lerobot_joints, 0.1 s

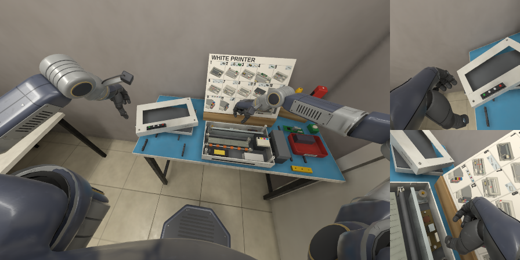R joints 41 92 -106 78 100 -38 -8, 595 -150 924, 0 -1 -100, 75 66 -1, 20, tips 15 22 124, 15 71 126, 6 43 74, -10 40 66, -21 39 60. L joints 81 91 -71 119 68 -84 59, 442 336 1072, 4 -4 -100, -92 -38 -2, 68, tips 15 -5 124, 21 -88 126, 3 -88 126, -12 -88 122, -27 -90 109. Torso joints 577. Base. Camera 107 12 1430, 59 9 -80, 15 -99 0
{"right_j1.pos": 40.8, "right_j2.pos": 92.0, "right_j3.pos": -106.1, "right_j4.pos": 77.7, "right_j5.pos": 99.9, "right_j6.pos": -38.3, "right_j7.pos": -8.3, "right_grip.pos": 21, "right_thumb_x.pos": 15.0, "right_thumb_y.pos": 22.5, "right_thumb_z.pos": 124.1, "right_index_x.pos": 15.1, "right_index_y.pos": 71.4, "right_index_z.pos": 125.6, "right_middle_x.pos": 6.2, "right_middle_y.pos": 43.4, "right_middle_z.pos": 74.2, "right_ring_x.pos": -10.0, "right_ring_y.pos": 40.0, "right_ring_z.pos": 66.1, "right_little_x.pos": -21.3, "right_little_y.pos": 39.1, "right_little_z.pos": 59.8, "left_j1.pos": 81.3, "left_j2.pos": 90.7, "left_j3.pos": -70.9, "left_j4.pos": 118.6, "left_j5.pos": 68.1, "left_j6.pos": -84.2, "left_j7.pos": 59.0, "left_grip.pos": 71, "left_thumb_x.pos": 15.3, "left_thumb_y.pos": -4.9, "left_thumb_z.pos": 124.2, "left_index_x.pos": 21.0, "left_index_y.pos": -87.8, "left_index_z.pos": 125.5, "left_middle_x.pos": 3.5, "left_middle_y.pos": -87.9, "left_middle_z.pos": 125.6, "left_ring_x.pos": -12.4, "left_ring_y.pos": -88.5, "left_ring_z.pos": 121.8, "left_little_x.pos": -27.4, "left_little_y.pos": -90.2, "left_little_z.pos": 108.9, "t1.pos": 577.5, "forward.pos": 0.0, "left.pos": 0.0, "turn_left.pos": 0.0}

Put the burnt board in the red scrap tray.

{"right_j1.pos": 39.8, "right_j2.pos": 86.1, "right_j3.pos": -99.4, "right_j4.pos": 71.2, "right_j5.pos": 108.3, "right_j6.pos": -47.1, "right_j7.pos": -33.3, "right_grip.pos": 21, "right_thumb_x.pos": 15.3, "right_thumb_y.pos": 22.7, "right_thumb_z.pos": 124.2, "right_index_x.pos": 15.0, "right_index_y.pos": 71.7, "right_index_z.pos": 125.1, "right_middle_x.pos": 6.3, "right_middle_y.pos": 43.4, "right_middle_z.pos": 73.9, "right_ring_x.pos": -10.0, "right_ring_y.pos": 40.5, "right_ring_z.pos": 65.9, "right_little_x.pos": -21.1, "right_little_y.pos": 39.1, "right_little_z.pos": 59.3, "left_j1.pos": 81.4, "left_j2.pos": 90.6, "left_j3.pos": -71.0, "left_j4.pos": 118.6, "left_j5.pos": 67.9, "left_j6.pos": -84.1, "left_j7.pos": 59.0, "left_grip.pos": 71, "left_thumb_x.pos": 15.4, "left_thumb_y.pos": -4.5, "left_thumb_z.pos": 124.2, "left_index_x.pos": 21.0, "left_index_y.pos": -88.0, "left_index_z.pos": 125.5, "left_middle_x.pos": 3.5, "left_middle_y.pos": -88.1, "left_middle_z.pos": 125.6, "left_ring_x.pos": -12.4, "left_ring_y.pos": -88.6, "left_ring_z.pos": 121.8, "left_little_x.pos": -27.6, "left_little_y.pos": -91.1, "left_little_z.pos": 108.9, "t1.pos": 578.4, "forward.pos": 0.1, "left.pos": -0.1, "turn_left.pos": 0.0}
